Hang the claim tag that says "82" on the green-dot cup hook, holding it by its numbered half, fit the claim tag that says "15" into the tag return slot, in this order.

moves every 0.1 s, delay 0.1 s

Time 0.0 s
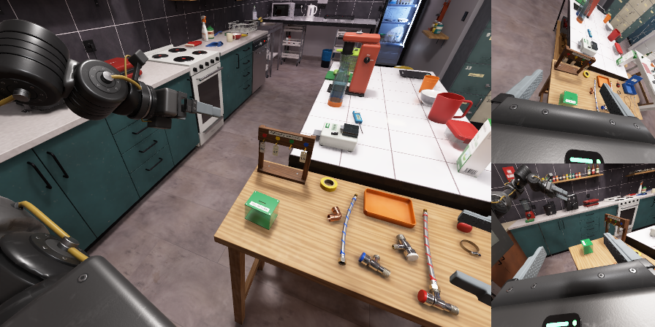C539 R581575297421507561561493579110e643605202 L475561371559549564581469450110e375532316

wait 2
L500501501500500499500
L501502503
L501503505500499497500e499506501
L502504507499499496500e499507501
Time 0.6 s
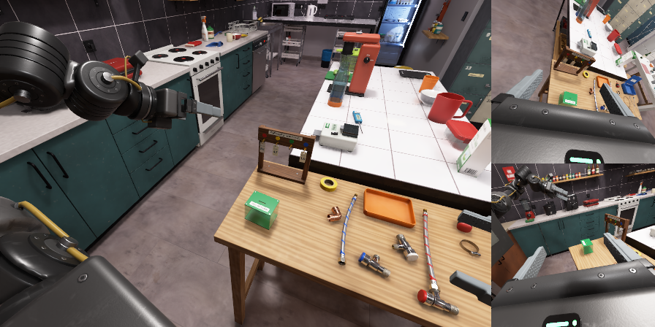C539 R581575297421507561561493579110e643605202 L476562372559549564581468450110e374534317

L503505509499499495500e498513503
L503507511499499495500e499516505
L504509513499498493500e501520507
L506511515499498493500
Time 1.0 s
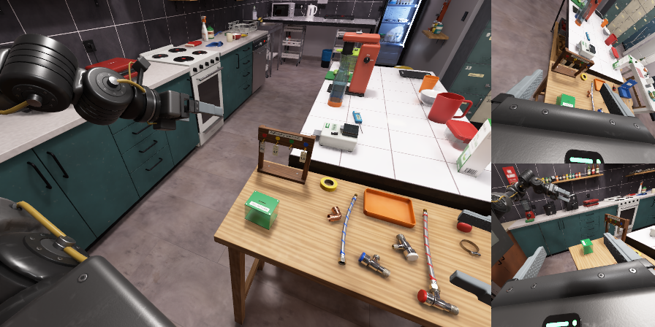C539 R581575297421507561561493579110e643605202 L477564376561545565579462452110e374541319

L508513516499498493500
L510515517499498493500e504524511
L512517518499497493500e507526513
L515519518499497493500
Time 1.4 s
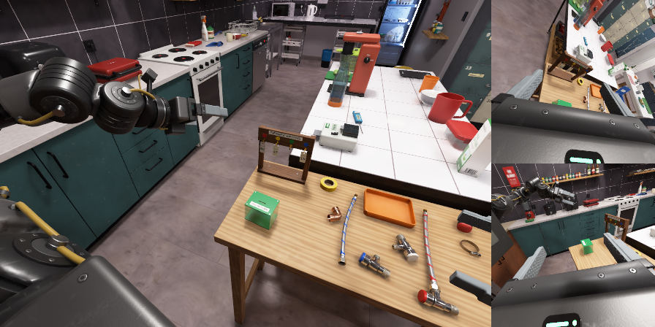C539 R581575297421507561561493579110e643605202 L480570383564540566576453455110e376551324

L516523518499497494500e512526516
Re500501499 L519525518499497495500e514524517
L522526517499497496500e517521519
L525527515500497498500e521519521
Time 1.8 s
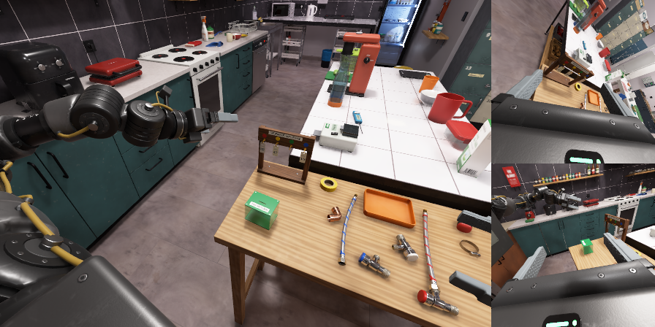C539 R581575297421507561561493579110e643605202 L488579391564536568574446459110e382561331

L526531513e523517520
L527531512501498501500e524514521
L527531511501497503500e528512522
L527529510502497505500e529508523
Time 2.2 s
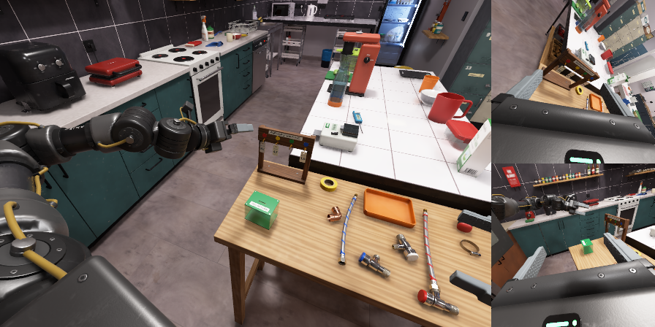C539 R581575297421507561561493579110e643605202 L498592397562535570575446461110e392567340

L526528508503498506500e529504521
L523527507504499507500e529499519
L520525507504498509500e529497519
L517522508505498510500e530494518
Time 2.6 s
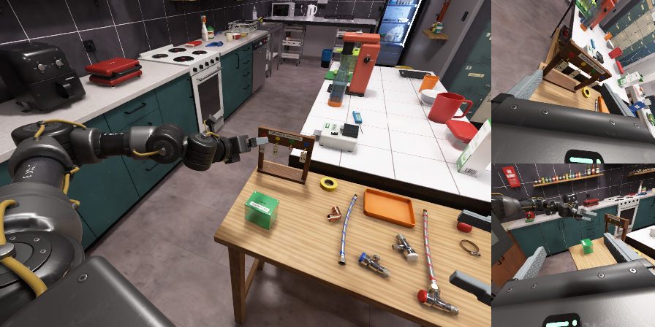C539 R581575297421507561561493579110e643605202 L509603401556538573581455461110e404568349

L514519508507498510500e528491516
L510516508507498510500e525489514
L507512509507498510500e524488512
L504509510508498510500e522489510
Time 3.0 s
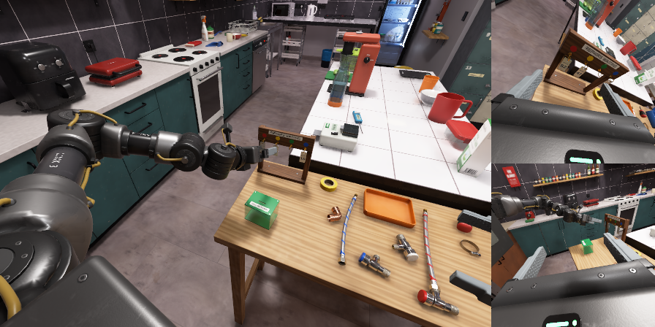C539 R581575297421507561561493579110e643605202 L514611404549539578587471460110e415563355

L501506510508498510500e520486509
L499504510508498510500e518487507
L499501510507498508500e517487506
L498501509506498507500e515489505
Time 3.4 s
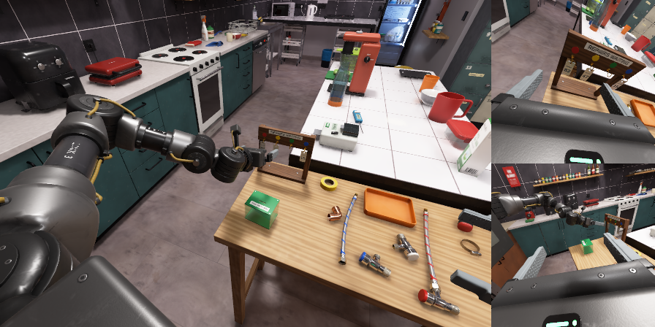C539 R581574297421507561561493579110e643604202 L514613409541536584591489460110e423558358

L497500508505498506500e511491504
L497499506504499505500e507494502
L498498504503499503500e505494502
L498499502502499502500
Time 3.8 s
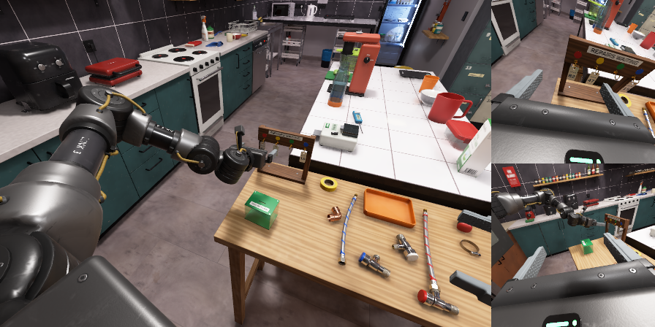C539 R581575297421507561561493579110e643605202 L513613412537533587592499462110e426555359

hold
hold
L500500500
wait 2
L501502501501501499460
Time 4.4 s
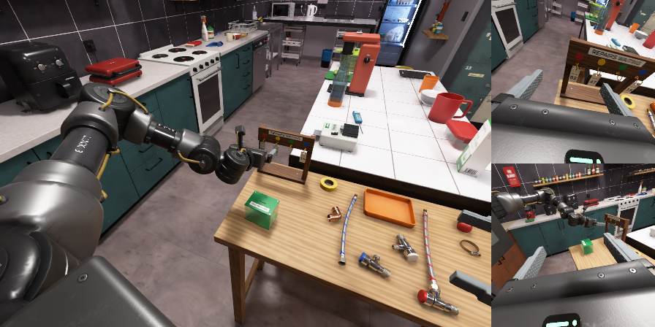C539 R581575297421507561561493579110e643605202 L513613412536533588593500462110e427555359

L502504503502501499460e502506501
L504506506503500499460e505512502
L505507508503500498460e507513502
L506509509504501498460e509515502
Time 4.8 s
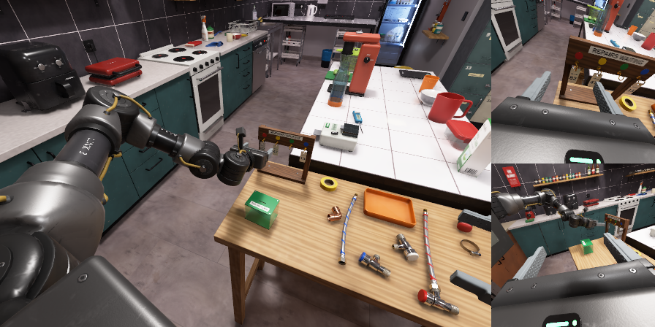C539 R581574297421507561561493579110e643605202 L515615414537529588592500462068e429558360

L506509509505501498465e510517501
L506510510505501498500e510520501
L506509511505500498500e509521499
L504508511504500498500e505519498
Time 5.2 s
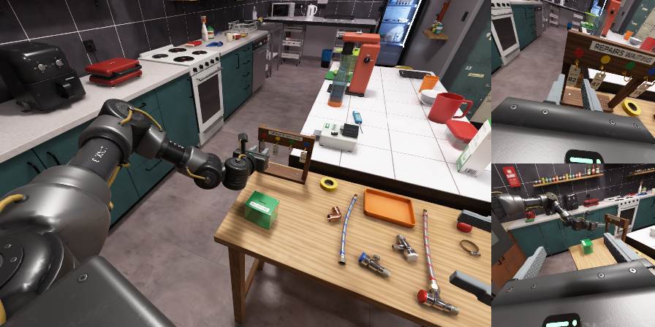C539 R581575297421507561561493579110e643605202 L517619419538522590592500461033e432567360

L504506509e504514499
L503504507e503510500
L503502505501500500500e502508499
L501502503
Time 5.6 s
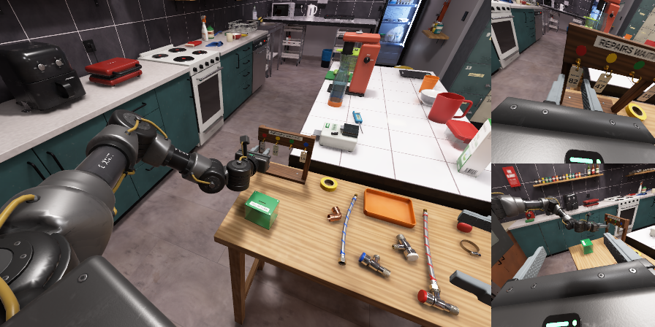C539 R581575297421507561561493579110e643605202 L518621422538520590592500461033e434571360

hold
hold
L500500500
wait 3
L500500500500500499467
hold
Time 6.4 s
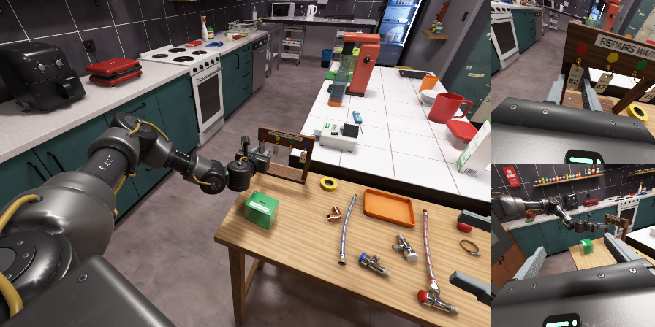C539 R581575297421507561561493579110e643605202 L519622422538520590592500461033e434572359

hold
hold
hold
hold
L500500499498500501500
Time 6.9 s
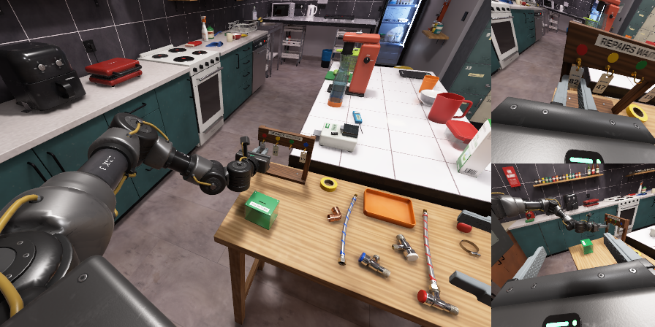C539 R581575297421507561561493579110e643605202 L519622422539519590592499461019e434572359

L500499498495500502500
L500499497490500503500
L499499495486500505500
L498499494483501506500
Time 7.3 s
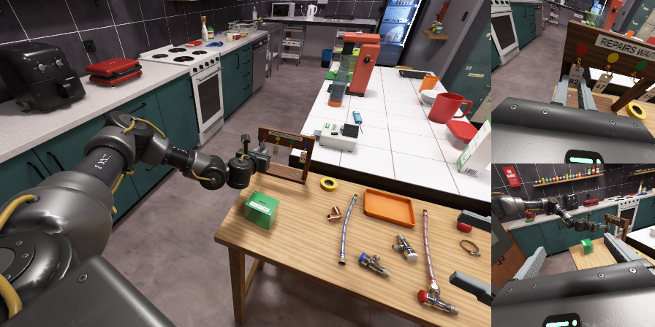C539 R581575297421507561561493579110e643605202 L519622422538529588592498461019e430569359

L498499494482501506500
L497499494481500506500
L497499493482500507500
L497499493482501507500
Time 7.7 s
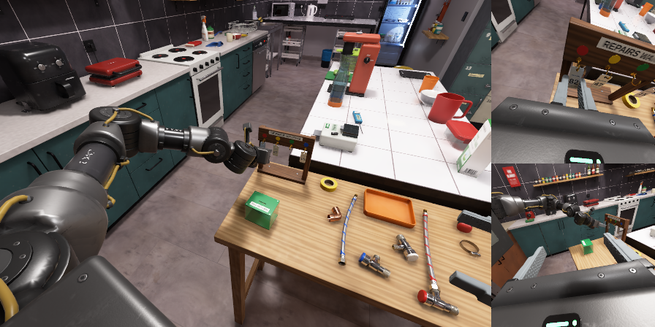C539 R581575297421507561561493579110e643605202 L518621419536552577592495461019e430565359

L497498494481501506500
L498497494481501506500
L498498494482501507500
L498497495482501507500
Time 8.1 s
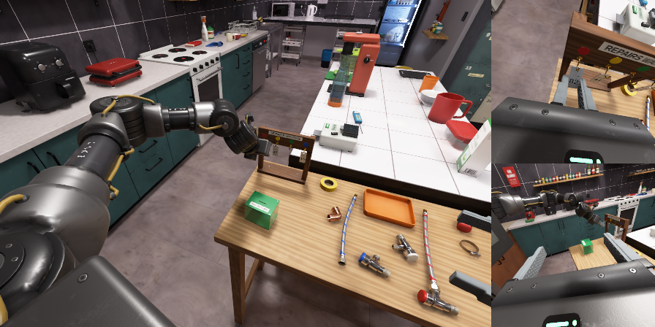C539 R581575297421507561561493579110e643605202 L517620416532573560592493461019e435559361

L498496495482501506500
L498496495482501506500
L498496495482502506500
L499495496482502506500
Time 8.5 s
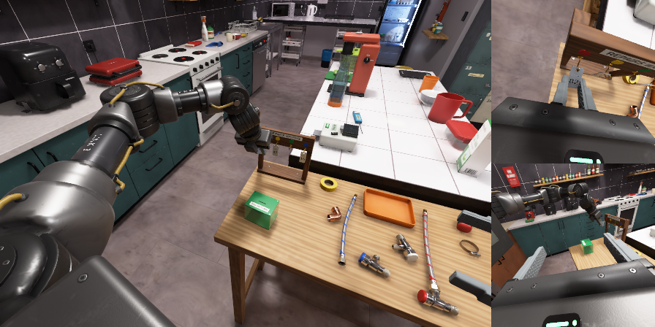C539 R581575297421507561561493579110e643605202 L516619414526588539592490461019e444553362

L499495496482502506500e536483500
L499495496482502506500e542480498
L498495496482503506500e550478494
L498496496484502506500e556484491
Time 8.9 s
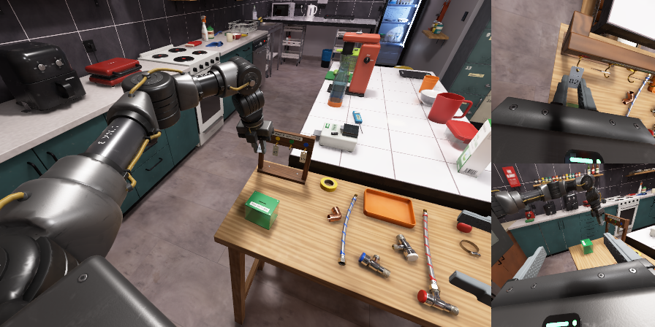C539 R581575297421507561561493579110e643605202 L515618413519597513591487461019e461546362

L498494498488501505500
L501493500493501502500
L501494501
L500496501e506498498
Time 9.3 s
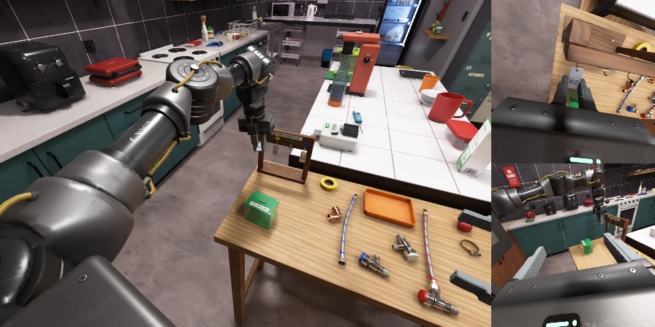C539 R581575297421507561561493579110e643605202 L515615412515599498591486461019e478543358

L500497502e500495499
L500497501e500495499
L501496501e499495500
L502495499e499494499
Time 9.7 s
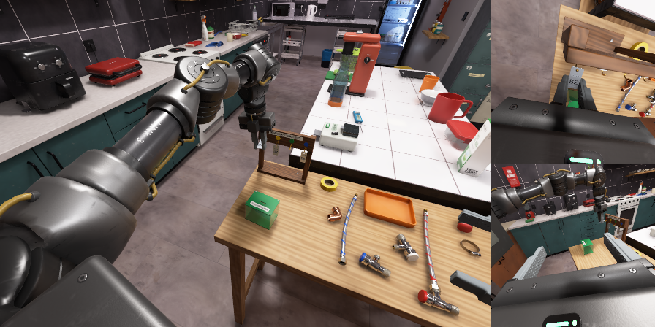C539 R581575297421507561561493579110e643605202 L515613412515599498591486461019e479541358

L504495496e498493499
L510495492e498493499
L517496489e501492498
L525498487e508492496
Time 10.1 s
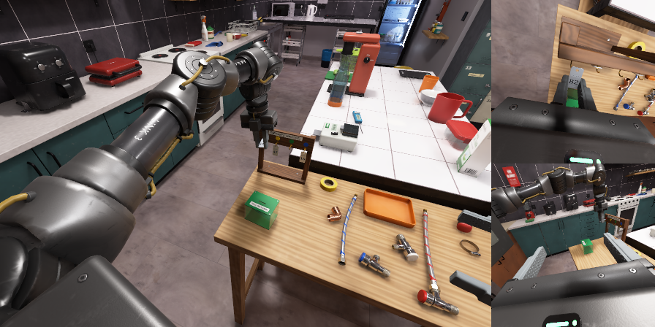C539 R581575297421507561561493579110e643605202 L518611411515599498591486461019e479538357

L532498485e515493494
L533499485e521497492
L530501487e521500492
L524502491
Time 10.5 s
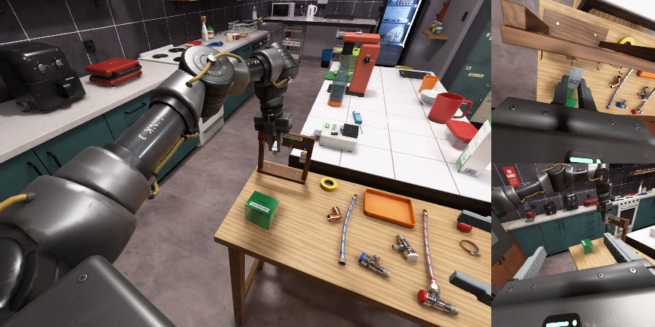C539 R581575297421507561561493579110e643605202 L531611405514599498591486461019e486537355

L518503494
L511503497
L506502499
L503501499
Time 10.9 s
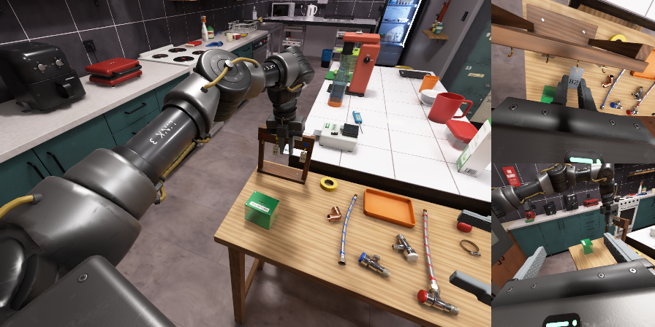C539 R581575297421507561561493579110e643605202 L537612403515599498591486461019e491539353

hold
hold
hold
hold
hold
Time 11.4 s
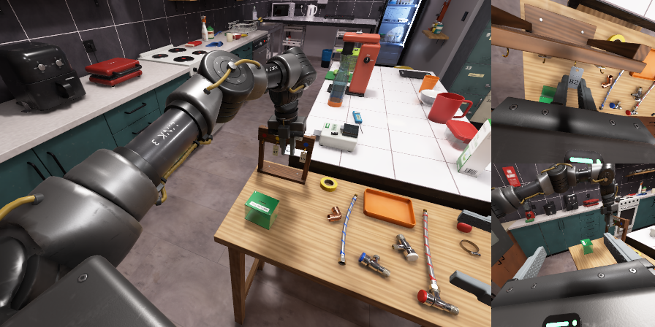C539 R581575297421507561561493579110e643605202 L538612403515599498591486461019e491539353

L500502501
L499503501
L499504500
L500503500
L500503499
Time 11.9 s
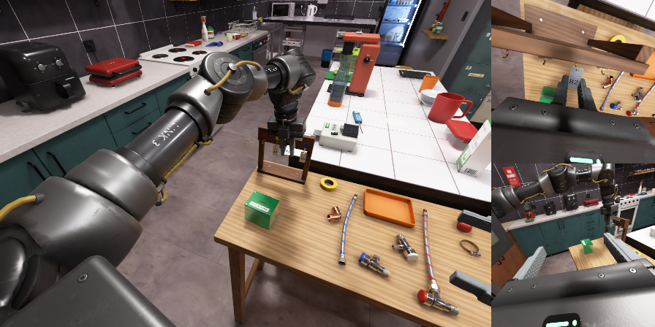C539 R581575297421507561561493579110e643605202 L538614403515599498591486461019e491539353

L500502499
L499502499
L499503499
L499505499502500499500
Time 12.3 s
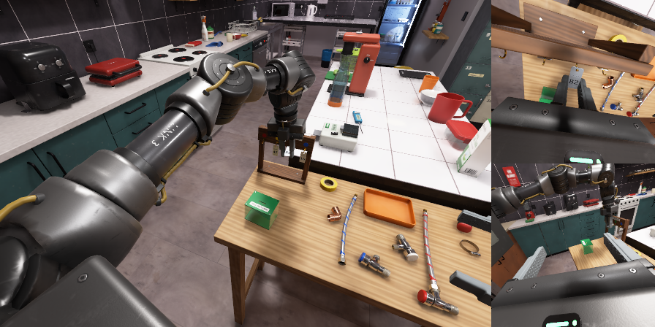C539 R581575297421507561561493579110e643605202 L538615402515599498591486461019e490540353

L500505501507499498500
L500504503512498496500
L501503503516498494500
L502503503518498493500
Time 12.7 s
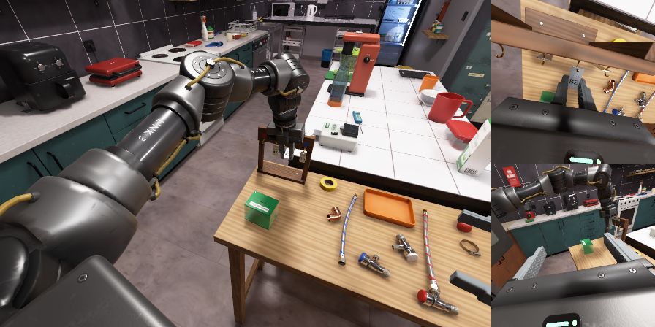C539 R581575297421507561561493579110e643605202 L538617403518598510591487461019e475540358

L502504503518498494500
L502505504518498494500
L502505504518498494500
L502504505518498494500
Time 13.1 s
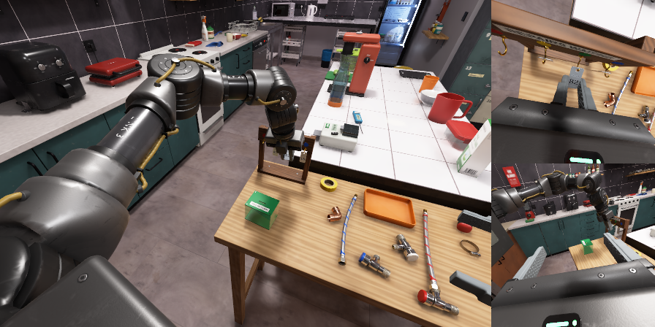C539 R581575297421507561561493579110e643605202 L539619405525590536591490461019e464542361

L501504505517498494500
L502504505517499494500
L502503505518499494500
L503503505518499495500
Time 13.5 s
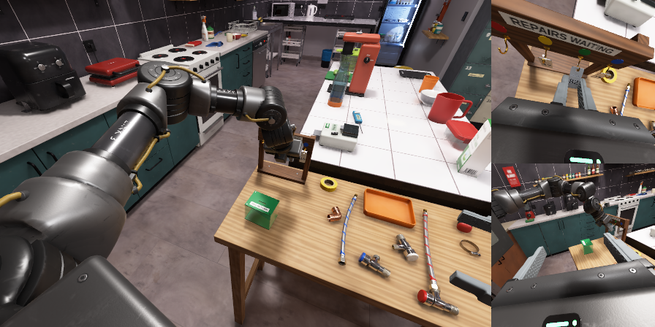C539 R581575297421507561561493579110e643605202 L540620407531576557592492461019e459546362

L502503506518499494500
L502502507518499494500
L501502506518499494500
L502501506518499494500
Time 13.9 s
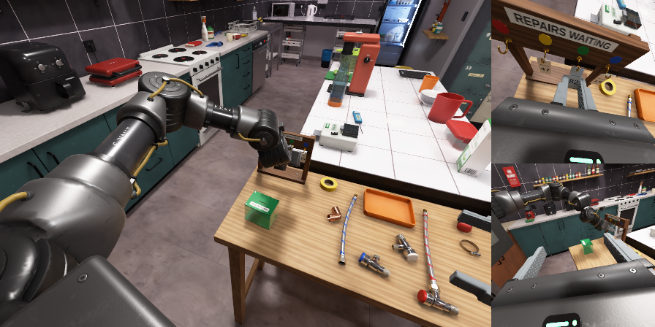C539 R581575297421507561561493579110e643605202 L541621409535556575592495460019e458552362

L502500506518500494500
L503500505518500494500
L502500505518500495500
L502500505515500495500e522498498
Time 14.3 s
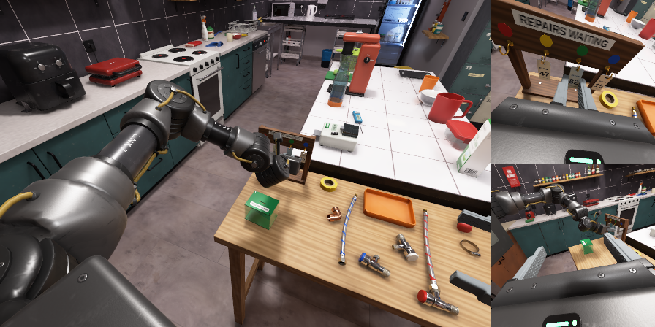C539 R581575297421507561561493579110e643605202 L541621412538533587592498461019e462554362

L501499504511500496500e519500497
hold
hold
L501500500500500500500
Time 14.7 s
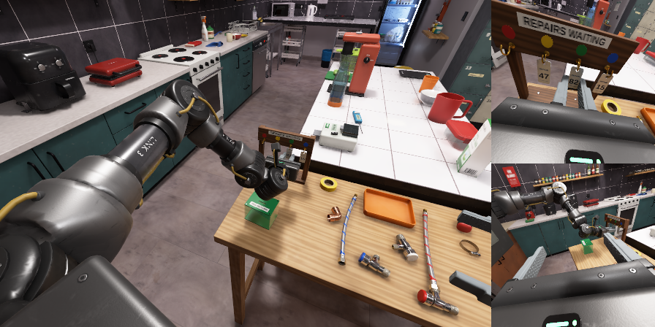C539 R581575297421507561561493579110e643605202 L541621413539519590592500461019e466554362

hold
hold
hold
L500500500500500500514
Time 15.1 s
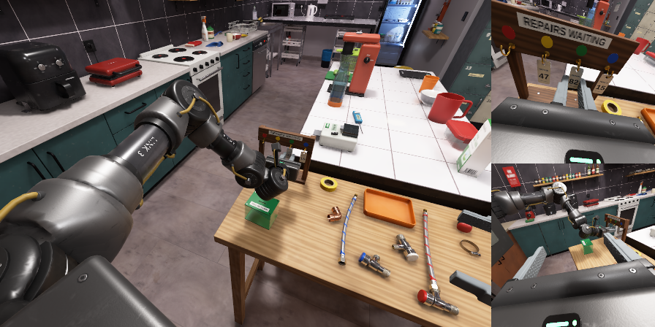C539 R581575297421507561561493579110e643605202 L542621413539519590592500461019e467554362

hold
hold
hold
L500499499
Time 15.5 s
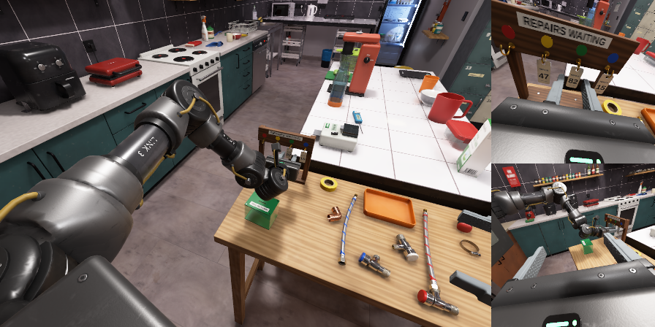C539 R581575297421507561561493579110e643605202 L542621413539519590592500461033e467554361

L498498495499500500500
L497496491498500501500
L497494486496500502500
L501493483496500502500
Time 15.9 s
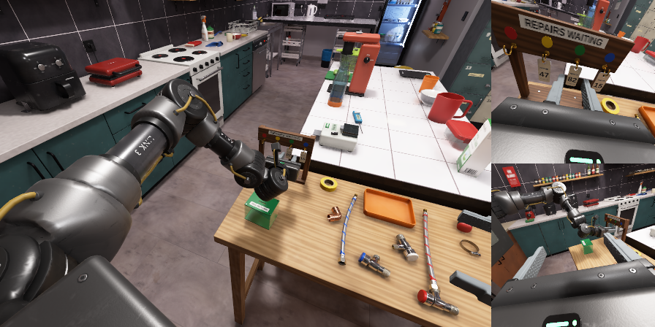C539 R581575297421507561561493579110e643605202 L541620409538523590592500461033e463554362

L509493484496500501500
L517494487497500501500
L521496491
L521497495
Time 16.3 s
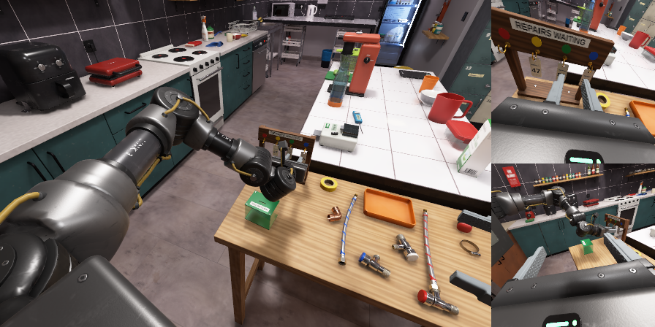C539 R581575297421507561561493579110e643605202 L547617404538527589592500461033e461560362

L518499501501500500500
L513501507502500499500
L507502509502500499500
L504501508502500499500
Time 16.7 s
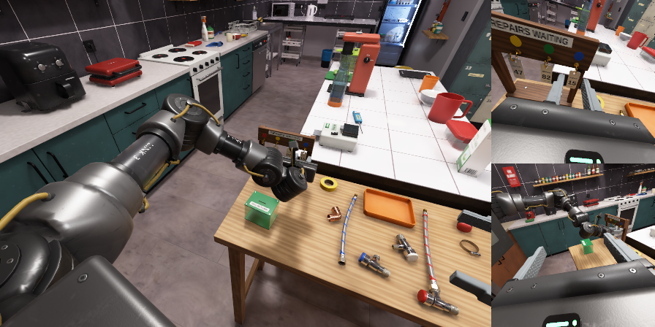C539 R581575297421507561561493579110e643605202 L552618406538525589592500461033e467561361

L502501506
L501500503501500499500
L500500501
hold
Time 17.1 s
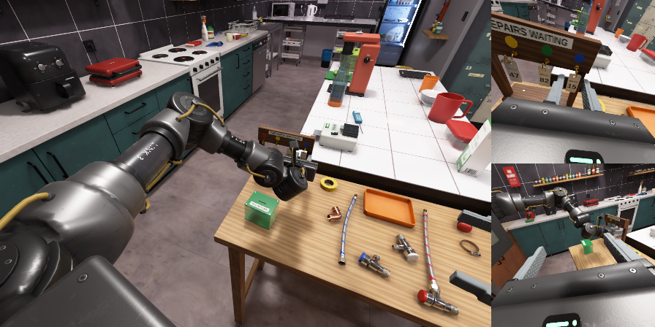C539 R581575297421507561561493579110e643605202 L553618408538523590592500461033e469560361

hold
hold
hold
L500500500500500500467
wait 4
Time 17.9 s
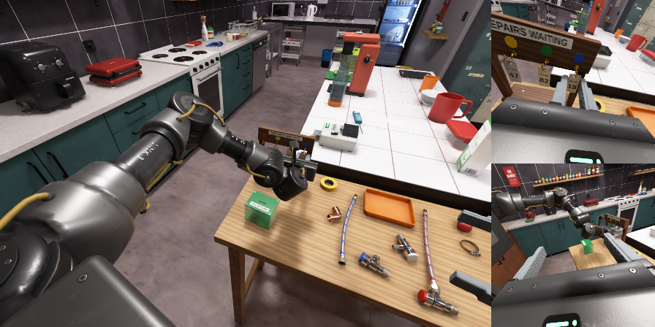C539 R581575297421507561561493579110e643605202 L553618408538523590592500461019e469560361

hold
L500500499498500501500
L500499498494500501500
L500499497489500502500
